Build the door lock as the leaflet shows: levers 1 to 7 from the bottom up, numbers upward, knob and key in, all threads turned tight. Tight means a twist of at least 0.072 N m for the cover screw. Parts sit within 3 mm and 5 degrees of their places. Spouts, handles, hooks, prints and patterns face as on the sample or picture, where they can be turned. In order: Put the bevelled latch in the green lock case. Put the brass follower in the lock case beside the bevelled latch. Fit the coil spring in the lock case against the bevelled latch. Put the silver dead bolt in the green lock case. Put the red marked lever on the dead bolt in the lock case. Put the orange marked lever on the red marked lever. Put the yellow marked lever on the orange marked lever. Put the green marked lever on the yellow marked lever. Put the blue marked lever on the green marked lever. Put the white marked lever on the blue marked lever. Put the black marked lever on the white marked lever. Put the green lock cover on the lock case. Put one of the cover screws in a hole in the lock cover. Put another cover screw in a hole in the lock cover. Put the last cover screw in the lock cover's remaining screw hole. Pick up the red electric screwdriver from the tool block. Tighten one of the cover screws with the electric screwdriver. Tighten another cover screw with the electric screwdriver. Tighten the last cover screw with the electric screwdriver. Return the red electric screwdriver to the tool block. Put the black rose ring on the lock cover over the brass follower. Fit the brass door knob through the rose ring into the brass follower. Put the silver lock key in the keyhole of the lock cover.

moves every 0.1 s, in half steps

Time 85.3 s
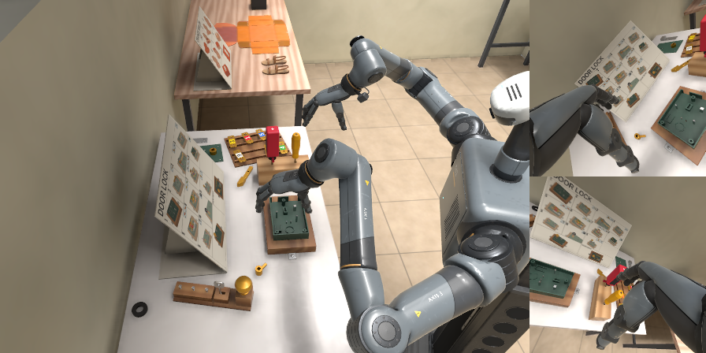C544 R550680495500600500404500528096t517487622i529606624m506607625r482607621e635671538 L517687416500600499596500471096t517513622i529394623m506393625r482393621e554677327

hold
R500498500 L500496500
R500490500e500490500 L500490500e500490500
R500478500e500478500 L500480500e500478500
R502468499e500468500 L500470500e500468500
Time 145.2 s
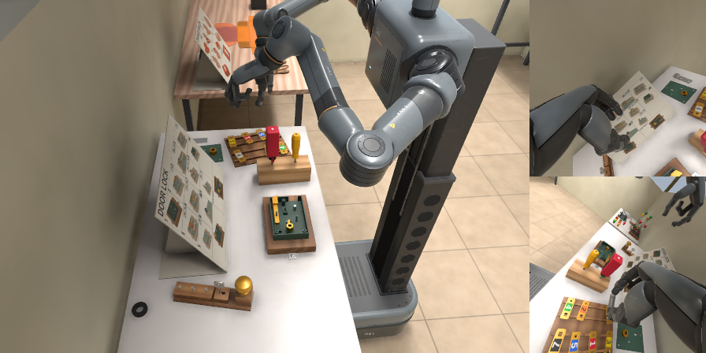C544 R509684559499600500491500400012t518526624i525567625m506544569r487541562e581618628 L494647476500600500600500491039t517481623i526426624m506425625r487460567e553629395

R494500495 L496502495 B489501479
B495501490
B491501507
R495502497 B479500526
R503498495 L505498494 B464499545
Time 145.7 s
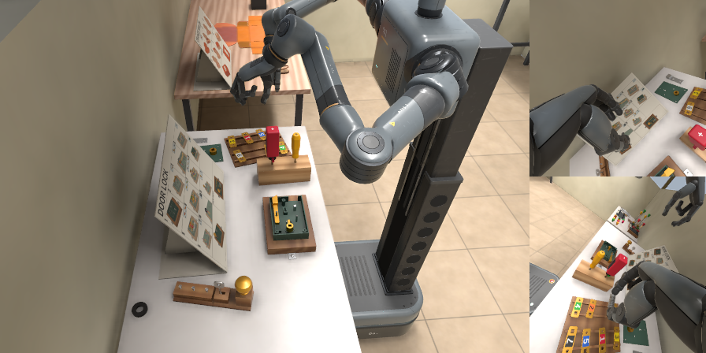C544 R514686560500600500490500401012t518526624i525567625m506544569r487541562e590618629 L498648478501600500599499490039t517481623i526426624m506425625r487460567e559629396

B453498557
B449497560
R516494499 L518492499 B452498557
Rt500504499 B462498546
B477499528
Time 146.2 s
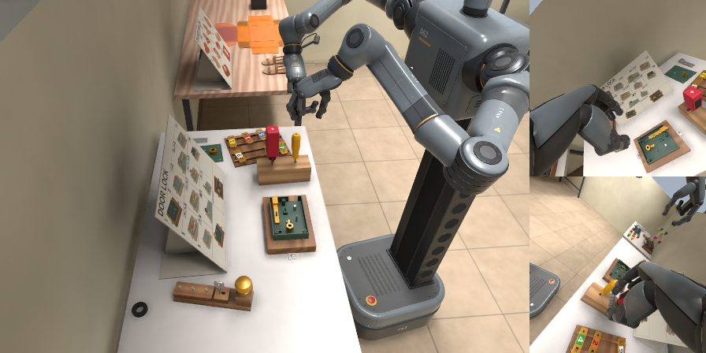C544 R534683540499600501510501401012t517526623i525567625m506544569r487541562e590619623 L535646457499600500600501510039t517481623i526426624m506425625r487460567e606629388

R478510504 L476510505
R482508503
hold
L502498499
hold
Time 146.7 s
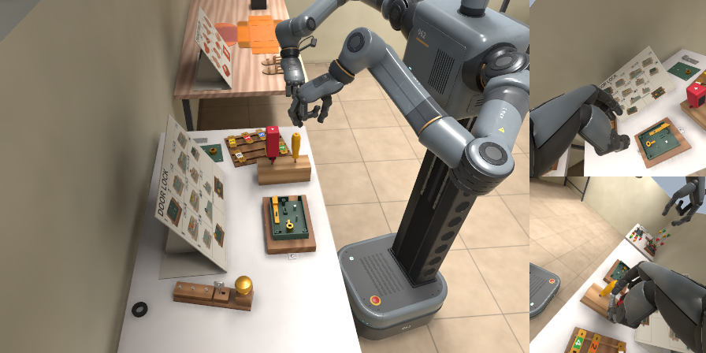C544 R532685539500600500512500401012t517527623i525567625m506544569r487541562e589618623 L533648455500600500599500512039t517481623i526426624m506425625r487460567e610629388

hold
hold
hold
hold
hold
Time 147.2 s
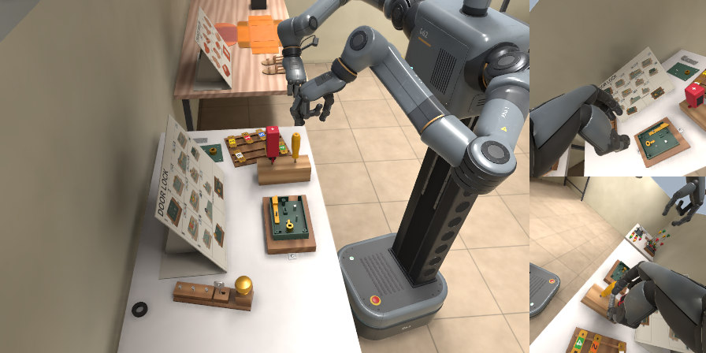C544 R533685540500600500512500401012t517527623i525567625m506544569r487541562e590618623 L534648456500600500599500512039t517481623i526426624m506425625r487460567e610629388

R497498470499502502500
R492498438499504504500
R484498411498506507500
R477502394498508509500
R476510382498508509500
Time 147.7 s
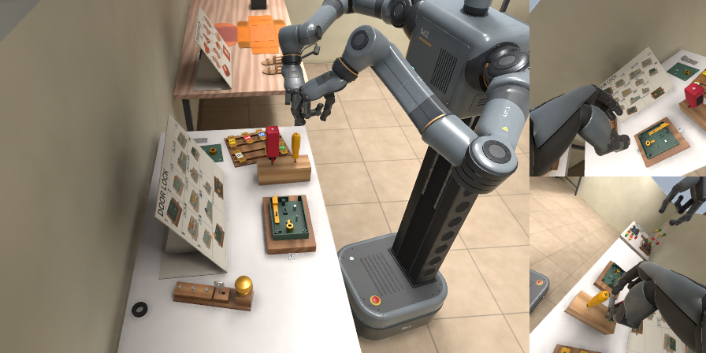C544 R530684525496600499508500400012t517527623i525567625m506544569r487541562e580631617 L535647456500600500599500512039t517481623i526426624m506425625r487460567e610629388

R477516380496508509500
R480526381496508509500
R481536387496508509500
R480544389497508511500
R478550390499508511500
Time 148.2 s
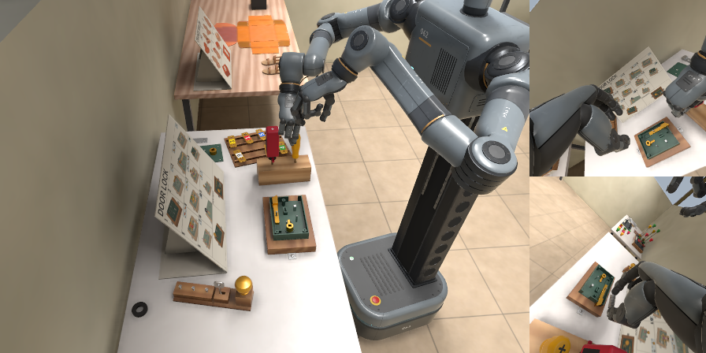C544 R523692493488599498501498400012t517527623i525567625m506544569r487541562e564649595 L535647456500600500599500512039t517481623i526426624m506425625r487460567e610629388

R479556392498508509500
R480560395498508509500
R481566399498508509500
R482572403496508509500
R483576405496508509500
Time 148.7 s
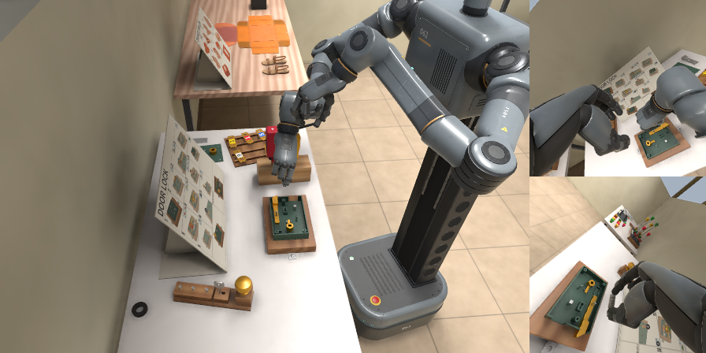C544 R517709461480598499493497400012t517527623i525567625m506544569r487541562e560661568 L535647456500600500599500512039t517481623i526426624m506425625r487460567e610629388

R482578409498506509500
R484576423498506509500
R488570445
R493556471499502504500
R496544493499502502500
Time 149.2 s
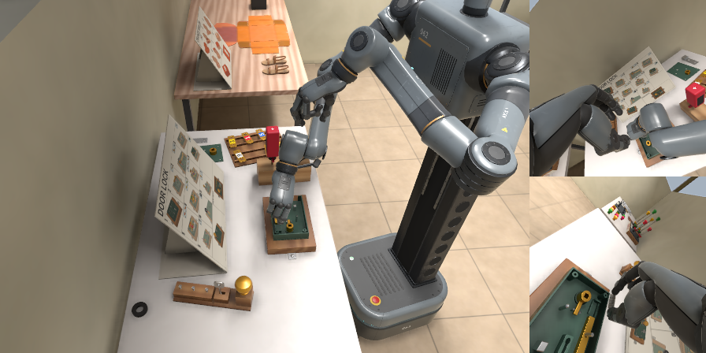C544 R513728442474597499490497401012t517527623i525567625m506544569r487541562e563666546 L535647455500600500599500512039t517481623i526426624m506425625r487460567e610629388

R499526504
R500510506
hold
hold
hold
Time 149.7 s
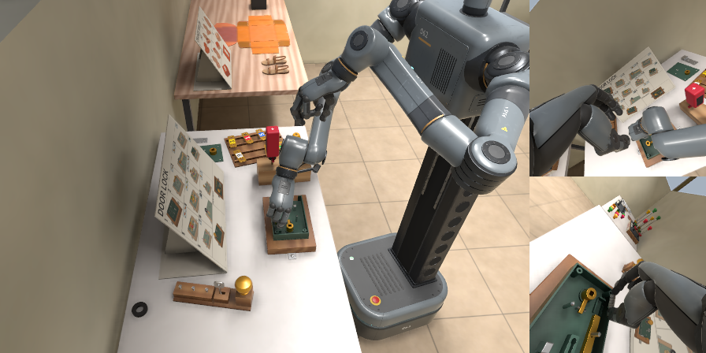C544 R513731443474597499489496401012t517527623i525567625m506544569r487541562e564667545 L535647456500600500599500512039t517481623i526426624m506425625r487460567e610629388

hold
hold
R499500502
hold
hold
hold
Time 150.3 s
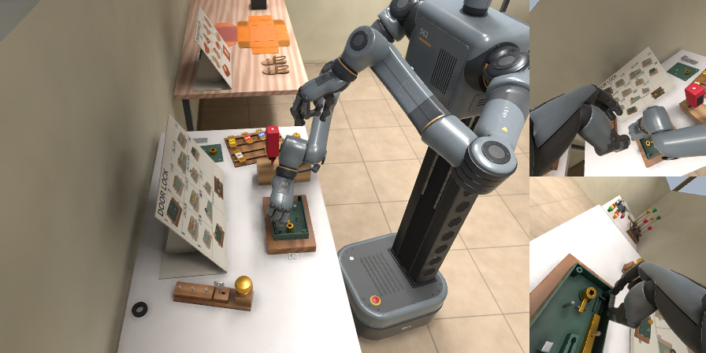C544 R513731443474597499489496401012t517527623i525567625m506544569r487541562e564667545 L535647456500600500599500512039t517481623i526426624m506425625r487460567e610629388

R501504502500496500500
R502510506499492498500
R502512508499490498500
R502512506499490498500
hold
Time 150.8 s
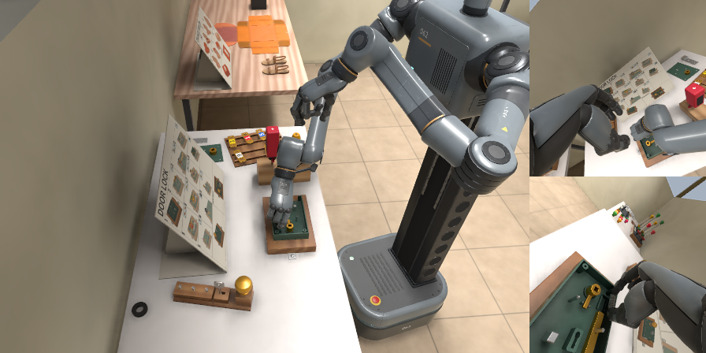C544 R513734444475597497496496400012t517527623i525567625m506544569r487541562e563666546 L535647456500600500599500512039t517481623i526426624m506425625r487460567e610629388

R502502501
hold
hold
hold
hold
R500506500
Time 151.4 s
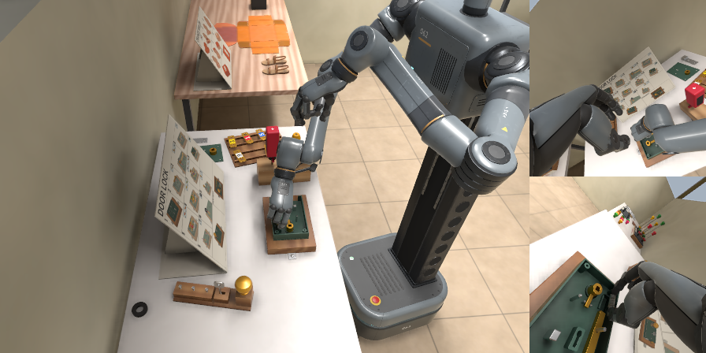C544 R513734444475597497496496400012t517527623i525567625m506544569r487541562e563666546 L535647456500600500599500512039t517481623i526426624m506425625r487460567e610629388

R501512498502502499500
R503516497
R502516499
R501510502
hold
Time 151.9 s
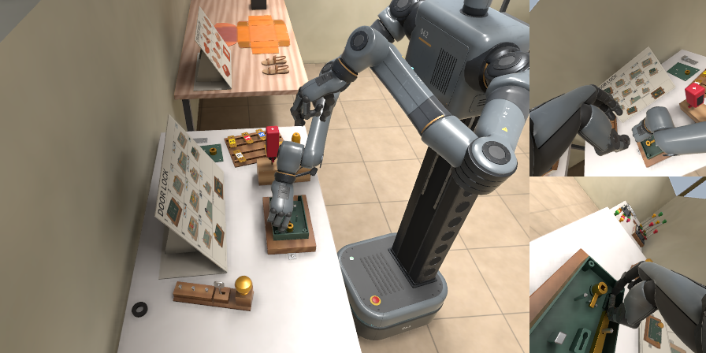C544 R514738444476597498495497400012t517527623i525567625m506544569r487541562e564667545 L535647456500600500599500512039t517481623i526426624m506425625r487460567e610629388

hold
Rt501502500
Rt500501500i500499500
Rt500499500i500501500
Rt500499500i500502500
Rt500498500i500502500
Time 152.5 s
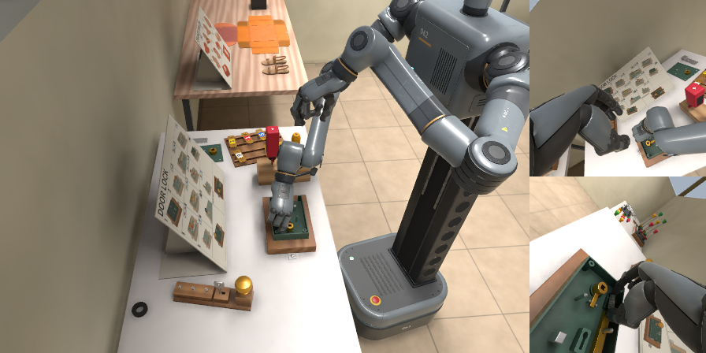C544 R514738444476597498495497400014t517525624i525568625m506544569r487541562e564667545 L535647456500600500599500512039t517481623i526426624m506425625r487460567e610629388

hold
Rm500500501r500500501
Rt500499500m500500503r500499503
Rm500500504r500499504
Rm500500504
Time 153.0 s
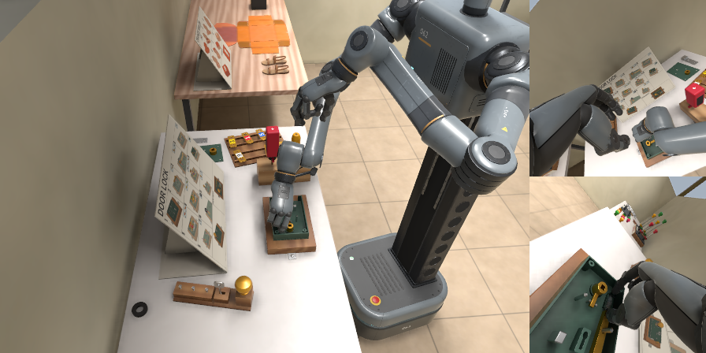C544 R514738444476597498495497400016t517524624i526569625m506544572r487540564e564667545 L535647456500600500599500512039t517481623i526426624m506425625r487460567e610629388

Rr500500502
Rt500503500i500497500m500500502
R497494497t500505500i499495500r500500501
R494488495t500505500
R495488497t500504500i499495500
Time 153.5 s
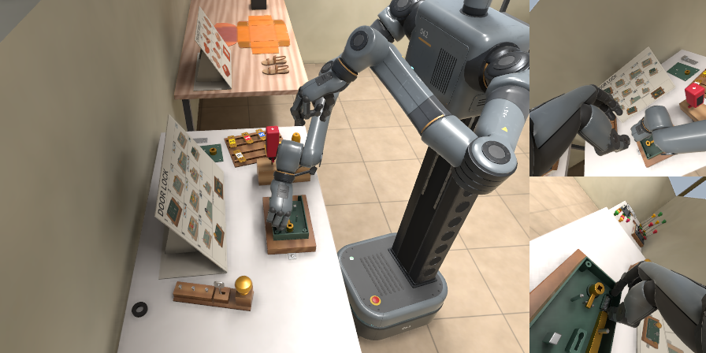C544 R513736444476597498495497400009t517528624i525564625m506544575r487540566e564667544 L535647456500600500599500512039t517481623i526426624m506425625r487460567e610629388

Rt500504500i499495500
Rt500504500
Rt500504500i499495500
R500504500t500504500i500496500
R500506500t500504500
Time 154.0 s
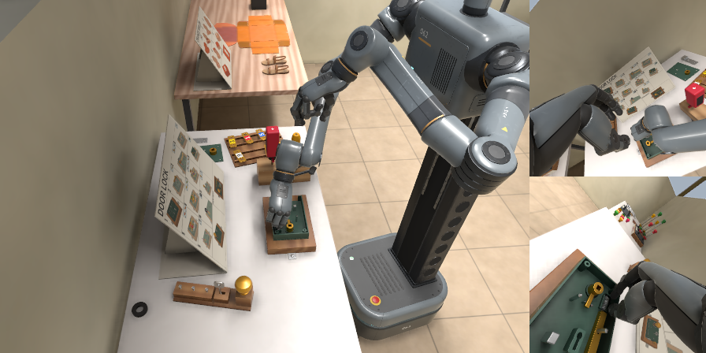C544 R513736444476597498495497400001t517533624i524558625m506544575r487540567e563666544 L535647456500600500599500512039t517481623i526426624m506425625r487460567e610629388

R502508499t500502499i500498499
R502508499t501506499i500493498m500500498r500500499
R500506500t500501500i500499500m500500499r500500501
R500506500t500504499i499496499m500500499r500500499
Rt500508497i499493497m500500497r500500497
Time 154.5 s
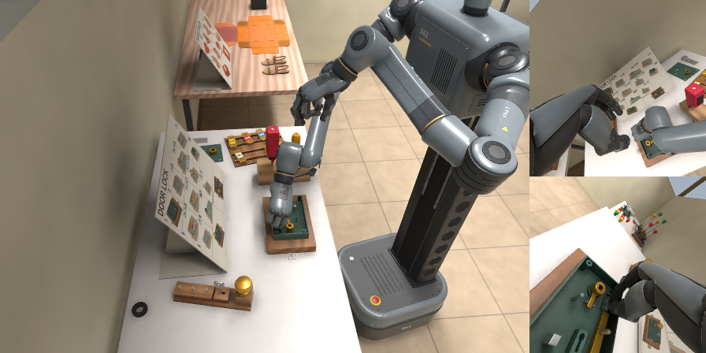C544 R513738443476597498495496400000t517538623i524552624m506544574r487540566e564667543 L535647456500600500599500512039t517481623i526426624m506425625r487460567e610629388

Rt500499501i501504502m500500501r500500501
Ri501506502r500500501
Rr500500502
Ri500507502
R499496502t500493500i501513501
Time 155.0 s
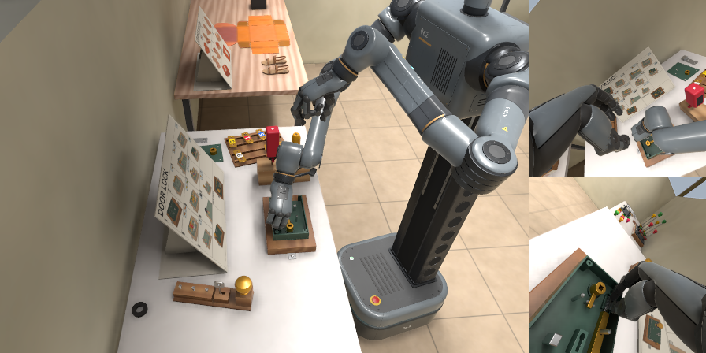C544 R513738444476597498495496400000t517537624i524556625m506544575r487540567e564667543 L535647456500600500599500512039t517481623i526426624m506425625r487460567e610629388

R499486502t500485499i502520500
R500472500t500483500i502524499
R502462499t500487500i501515500
R502470499i501509500
Ri500498500
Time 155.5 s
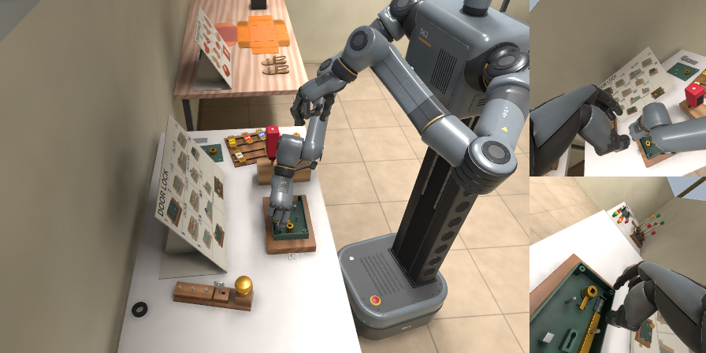C544 R513731444476597498495497400026t517519624i527579625m506544575r487540567e562666546 L535647456500600500599500512039t517481623i526426624m506425625r487460567e610629388

Ri500495500
hold
R500498500
R499478502
R499448504
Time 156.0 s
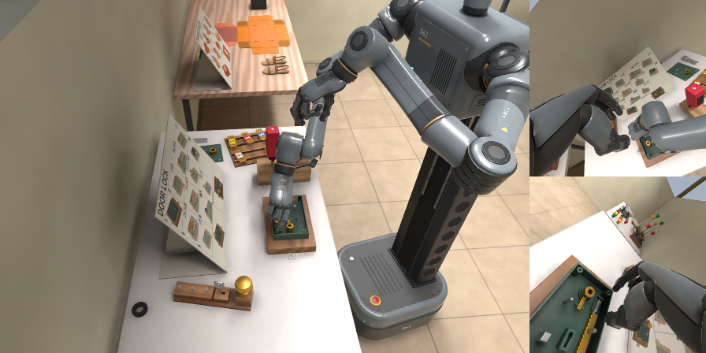C544 R513729444476597498495497400024t517518624i526574625m506544575r487540567e562665547 L535647456500600500599500512039t517481623i526426624m506425625r487460567e610629388

R495424520501496496500
R491410540502494491500
R485400556501492489500
R484400565502492487500
R483398570502492487500e471444557
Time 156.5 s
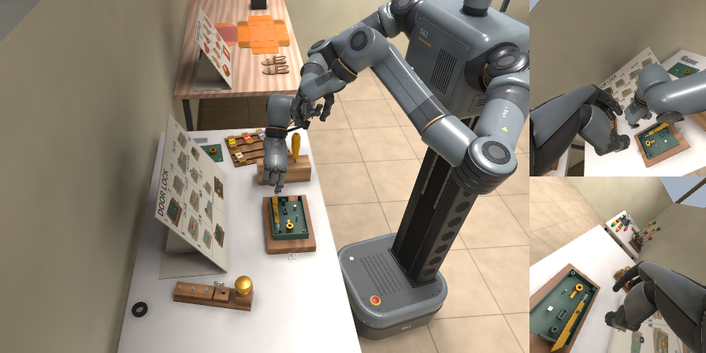C544 R510702457484599498501498400024t517518624i526574625m506544575r487540567e555656560 L535647456500600500599500512039t517481623i526426624m506425625r487460567e610629388

R482398568502490485500
R484398565504490484500
R484398565504490486500
R484408561502492487500
R485418555503492489500
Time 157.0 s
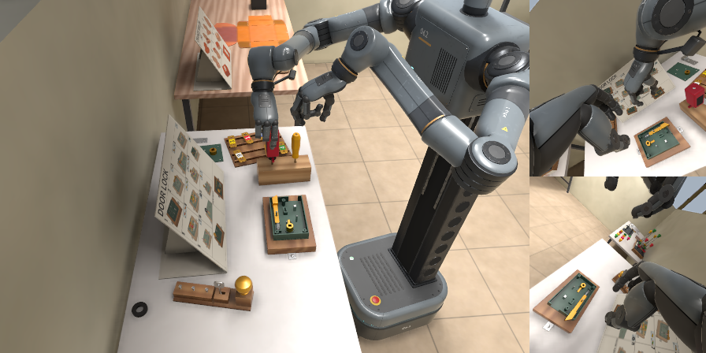C544 R506675474495600499509499400024t517518624i526574625m506544575r487540567e550642572 L535647456500600500599500512039t517481623i526426624m506425625r487460567e610629388

R489438541504494491500
R491456528502496493500
R496476516
hold
R500498500
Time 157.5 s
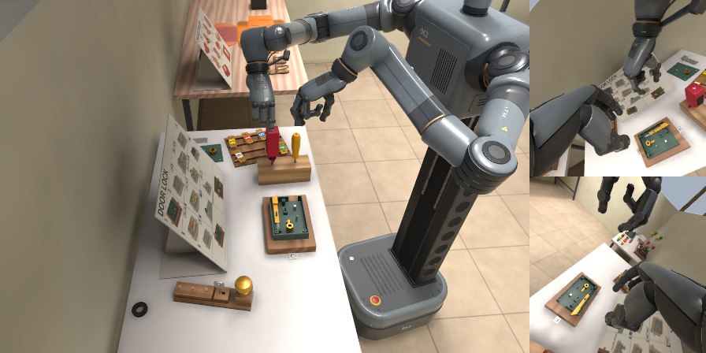C544 R504667480499600500512500401024t517518624i526574625m506544575r487540567e549638574 L535647456500600500599500512039t517481623i526426624m506425625r487460567e610629388

hold
hold
B501500496
B503500489
B506500480
R497500503 L497500503 B509500472
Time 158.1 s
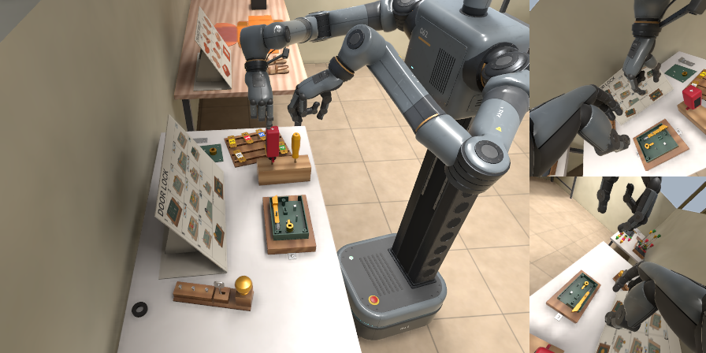C544 R503667483499600500509500400024t517518624i526574625m506544575r487540567e550637577 L533647458500600500600500509039t517481623i526426624m506425625r487460567e605629389

B512500463
R495502506499500498500 B515499457
B517499450
L499500502 B519499444
R501500502 B521499439
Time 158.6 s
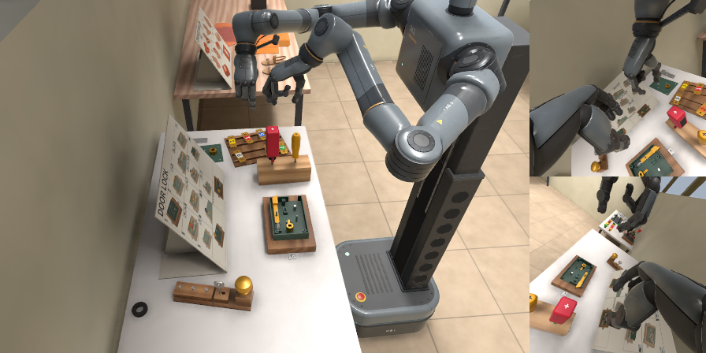C544 R492667512500600500489500401024t517518624i526574625m506544575r487540567e556637593 L516647481500600500599500489039t517481623i526426624m506425625r487460567e575629399

L501500502 B523499432
B523499428
L499500504 B524498424
B525498422
B525498422
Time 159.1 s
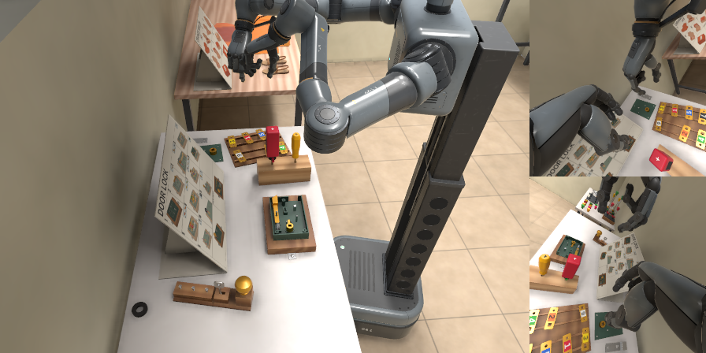C544 R486667556500600500461500408024t517518624i526574625m506544575r487540567e571637616 L501647520500600500592500461039t517481623i526426624m506425625r487460567e533629424

B525498424
B524498425
B523498428
B522498431
B521498436
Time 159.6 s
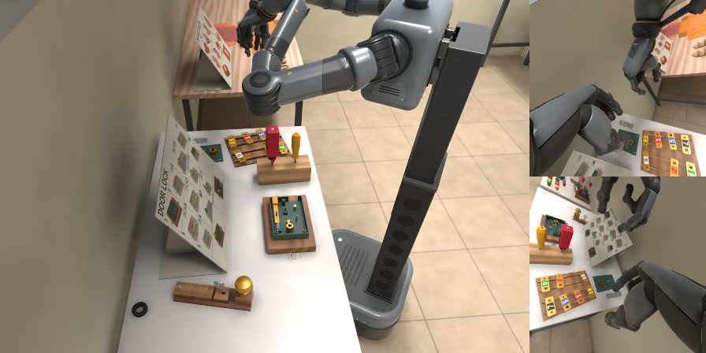C544 R494667600500600500436500423024t517518624i526574625m506544575r487540567e592637633 L497647562500600500577500436039t517481623i526426624m506425625r487460567e500629461

B519499442
B517499448
B514499455
R501498496 B511499462
B509499470
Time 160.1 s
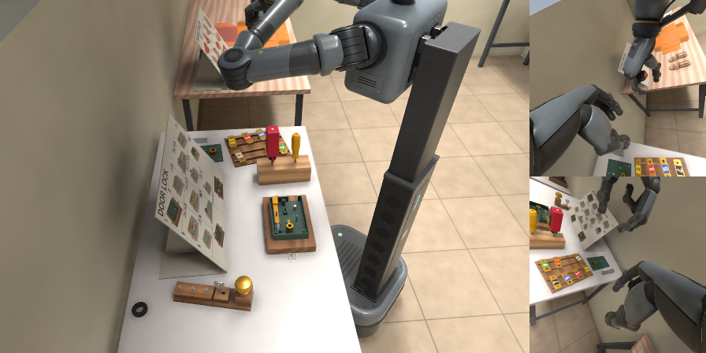C544 R505668627500600500423500437024t517518624i526574625m506544575r487540567e608638640 L501647589500600500563500423039t517481623i526426624m506425625r487460567e485629489

L501498496 B506499479
R499498496 B503499487
L498500494
hold
hold
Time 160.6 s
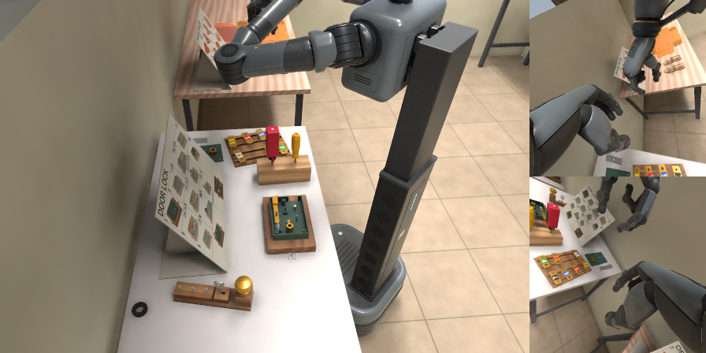C544 R508667632500600500420500440024t517518624i526574625m506544575r487540567e612637641 L503647594500600500560500420039t517481623i526426624m506425625r487460567e483629494

hold
hold
hold
hold
R499500498
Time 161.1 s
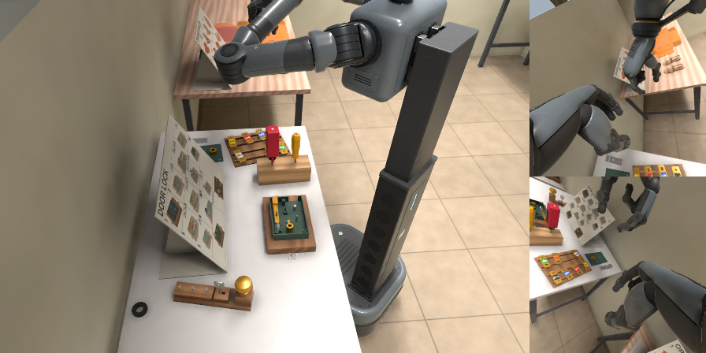C544 R509667632500600500420500440024t517518624i526574625m506544575r487540567e612637641 L503647594500600500560500420039t517481623i526426624m506425625r487460567e483629495

hold
hold
L481522493500492500500
L458546483500484500500
L441564476500480500500
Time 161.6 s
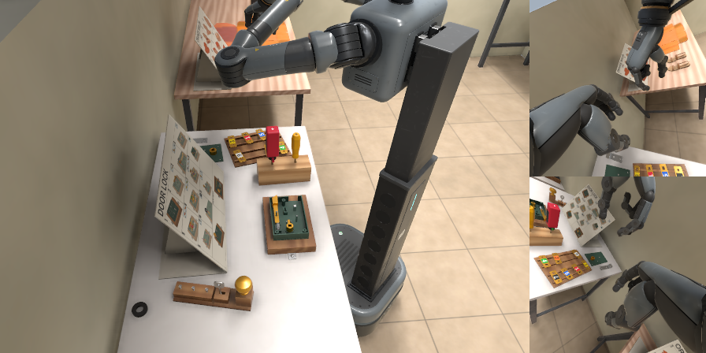C544 R509667632500600500420500440024t517518624i526574625m506544575r487540567e612638641 L499652592500600500565500424039t517481623i526426624m506425625r487460567e483631491

L429576471500476500500
L423584466500472500500
L421586467500470500500
L422586469500472500500
L420586469501472502500e512518469
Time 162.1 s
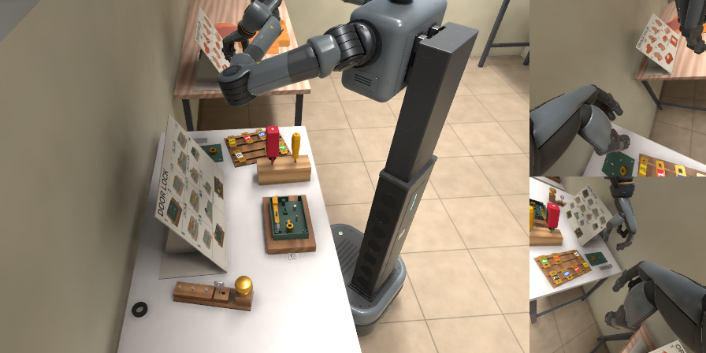C544 R509667632500600500420500440024t517518624i526574625m506544575r487540567e612638641 L478675584501600500582499443039t517481623i526426624m506425625r487460567e486638479

L422586469501470502500e510518478
L420586467500470500500e510522485
L421586467500472500500e510526493
L422586469501472502500e512528499
L422586469501470502500e510528505
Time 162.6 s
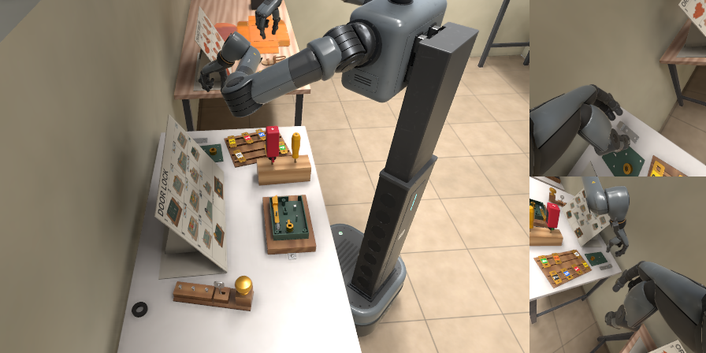C544 R509667632500600500420500440024t517518624i526574625m506544575r487540567e612637641 L456699575500600500594500467039t517481623i526426624m506425625r487460567e489644476

L422586469501470502500
L424586468500472500500
L422586469500472500500
L422586469502470501500
L425584470502472501500
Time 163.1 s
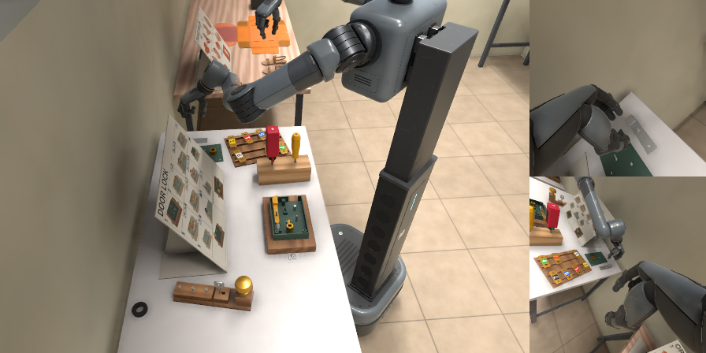C544 R509667632500600500420500440024t517518624i526574625m506544575r487540567e612638641 L434723566500600500600500494039t517481623i526426624m506425625r487460567e492653482

L436578475501476502500
L453570482501482502500e510520547
L475554493501490502500
L492536500
L501518502
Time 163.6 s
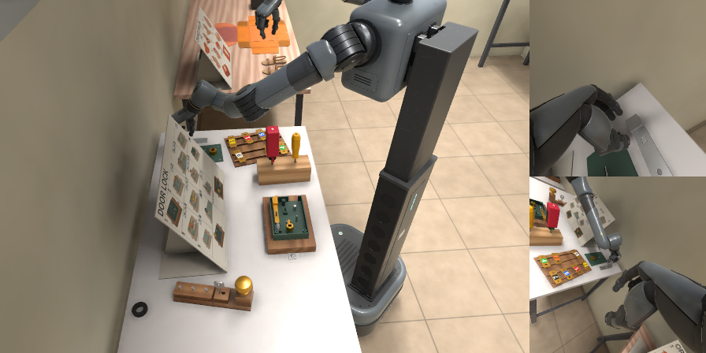C544 R508667632500600500420500440024t517518624i526574625m506544575r487540567e612637641 L423740562500600500600500508039t517481623i526426624m506425625r487460567e495659492

L500506500
hold
hold
hold
hold
L498500509
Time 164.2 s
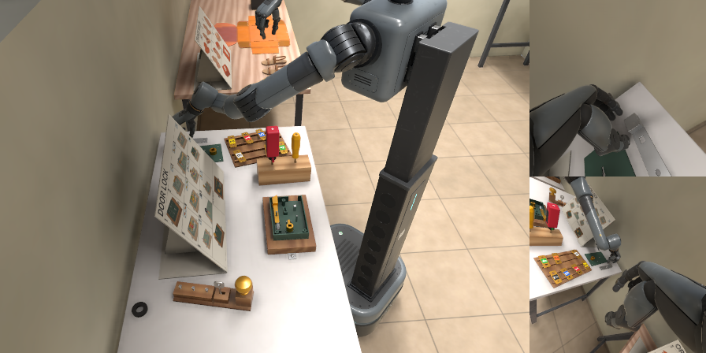C544 R509667632500600500420500440024t517518624i526574625m506544575r487540567e612637641 L423741562499600500600501508039t517481623i526426624m506425625r487460567e495659493

L494504516499502498500
L493506519499504498500
L494506516
L497512511
L499520502
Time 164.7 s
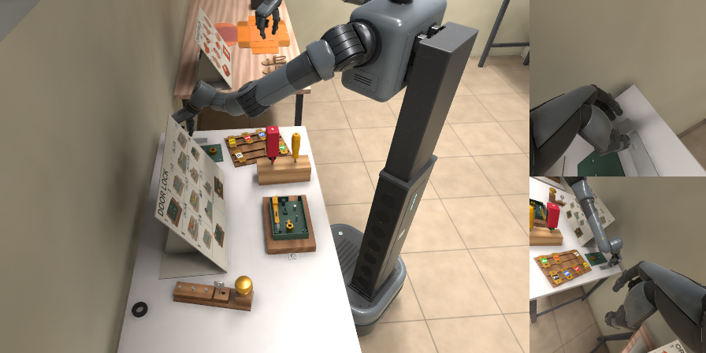C544 R509667632500600500420500440024t517518624i526574625m506544575r487540567e612637641 L422743566500600500600500506039t517481623i526426624m506425625r487460567e496660499

L500522500
L500520500
hold
L499502498
hold
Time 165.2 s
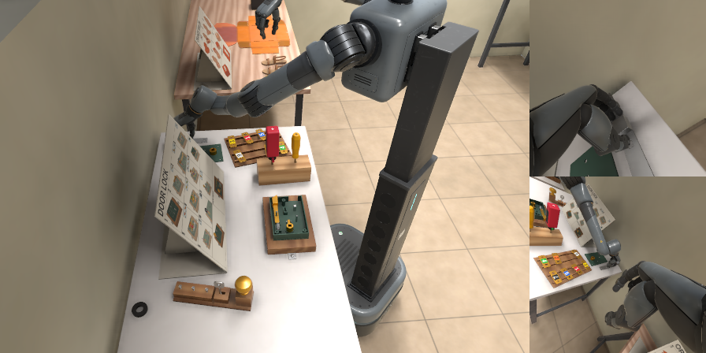C544 R509667632500600500420500440024t517518624i526574625m506544575r487540567e612637641 L421747566500600500600500506039t517481623i526426624m506425625r487460567e497661502

L502500499
hold
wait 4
Lt500495500i500504500m500505500
hold
Li500504500m500505500
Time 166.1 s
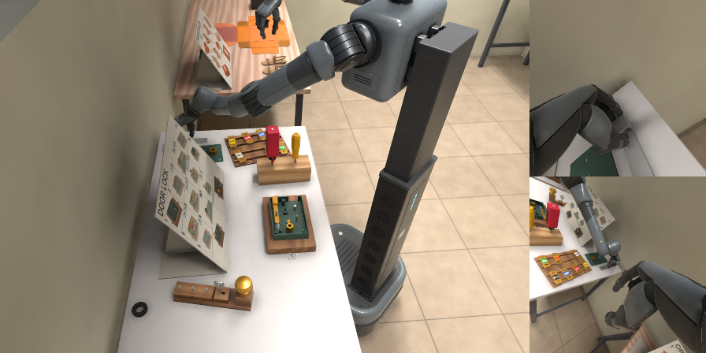C544 R509667632500600500420500440024t517518624i526574625m506544575r487540567e612637641 L422747566500600500600500506031t517477623i526429624m506429625r487460567e497661502

Lt500497500i500504500m500505500
Lt500497500i500504500m500505500
Lt500497500i500504500m500505500
Lt500501500i500499500m500501499
Lt501496499i500501500m500502499r500500499
Lt501490498i500503499m500504498r500500497
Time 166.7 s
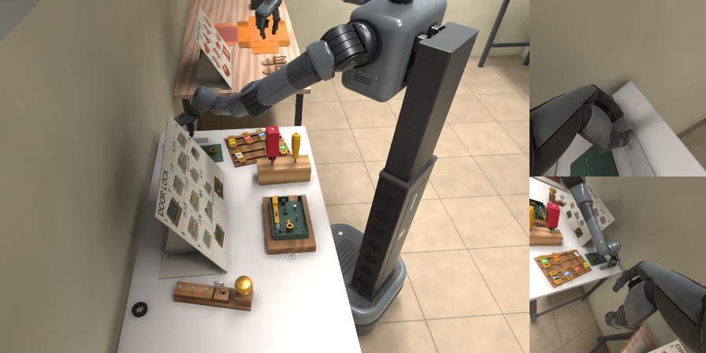C544 R509667632500600500420500440024t517518624i526574625m506544575r487540567e612637641 L422747566500600500600500506027t517476623i525432624m506433625r487460567e497661502

Lt501487497i500506499m500506498
Lr500500497
Li500506499m500507498r500500497
Lt501488498r500500497
Lr500500497
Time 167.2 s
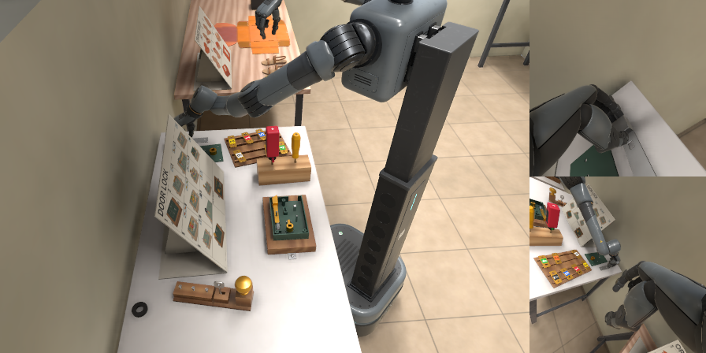C544 R509667632500600500420500440024t517518624i526574625m506544575r487540567e612637641 L422747566500600500600500506024t517474623i525433625m506434625r487460561e497661502

Lt501488497r500500497
L502484501500502500500
L505456503500506500500r500499498
L520434513500522500500
L550426527500548500500e474464426
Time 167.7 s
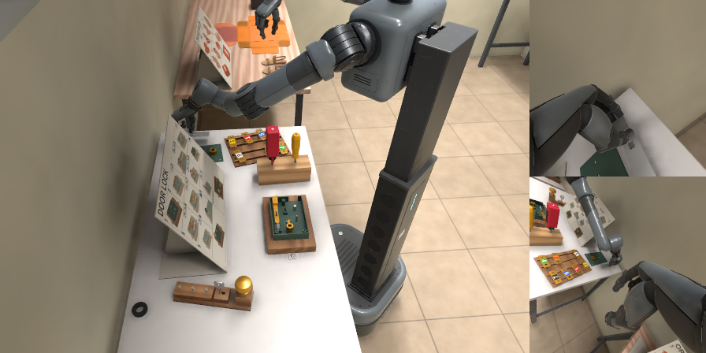C544 R508668632500600500420500440024t517518624i526574625m506544575r487540567e612637641 L425737568500600500600500493024t517474623i525433625m506433625r487459558e495659495

L574424539501570502500r500499499e475456422
L588428545500580500500e478452433
L591430548499584498500e480448452
L590430553500586500500e478442467
L590432551500584500500e478438481
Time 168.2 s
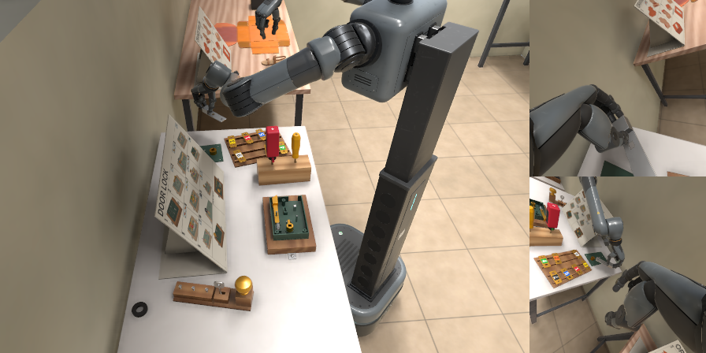C544 R509667632500600500420500440024t517518624i526574625m506544575r487540567e612638641 L449718580499600500568500426024t517474623i525433625m506433625r487458557e489646479

L591432548499584498500e478436496
L584436546499580498500e479440513
L577442542499572498500e481444520
L560454534501556498500e485452521
L543466525502540499500
